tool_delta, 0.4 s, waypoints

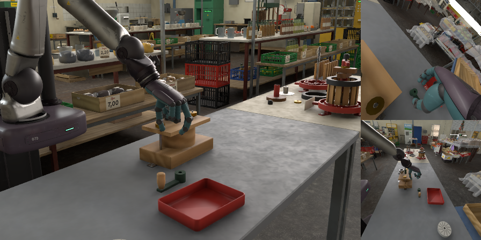R -25 307 971, -1 100 0, 94 1 -34, 43, tips 15 18 124, 24 76 126, 6 76 125, -10 40 66, -21 40 59. Base. Camera 446, 0 28 96, 100 1 0

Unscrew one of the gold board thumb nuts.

R513489486501501553501t500500500i501500500m500500500r500500499l500499501 B500500500
